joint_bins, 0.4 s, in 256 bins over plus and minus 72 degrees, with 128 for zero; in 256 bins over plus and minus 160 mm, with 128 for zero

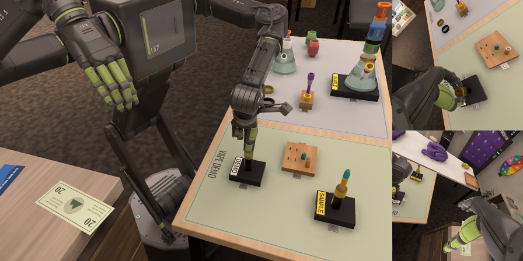R joints 118 85 -71 127 95 -98 43, 340 -338 428, 0 0 -100, 100 0 0, 96, tips 15 -12 123, 21 106 124, 4 106 125, -13 107 122, -28 104 102. L joints 87 -1 -108 72 99 -93 -165, 448 -17 100, 14 -23 -96, 53 -80 27, 22, tips 15 -27 125, 24 -64 125, 6 -64 125, -10 -43 56, -22 -42 51. Torso joints 468. Base. Camera 838 -587 738, -57 53 -63, 72 69 -7

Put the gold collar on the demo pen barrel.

128 128 128 128 128 128 128 255 128 128 128 128 128 128 128 128 128 128 128 128 128 128 128 126 128 131 123 132 127 144 71 127 145 132 129 118 130 128 120 130 128 128 128 128 128 128 128 128 128 128
